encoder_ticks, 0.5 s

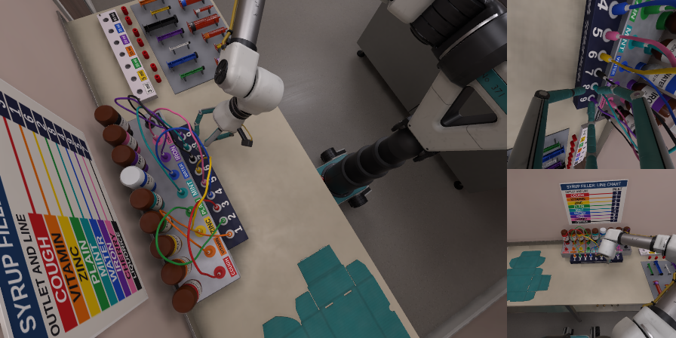R joints 112 58 -122 112 -121 65 -95, 593 -313 101, 52 -20 -83, 77 -30 56, 28, tips 0 -20 200, 18 10 200, -18 10 200. Torso joints 391. Base. Camera 624 -16 784, -18 -20 -96, -88 48 7
3322,2709,655,3320,671,2790,963,28,0,-20,200,18,10,200,-18,10,200,391,0,0,2048

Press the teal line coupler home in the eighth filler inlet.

3275,2677,659,3205,678,2725,910,28,0,-20,200,18,10,200,-18,10,200,391,0,0,2048
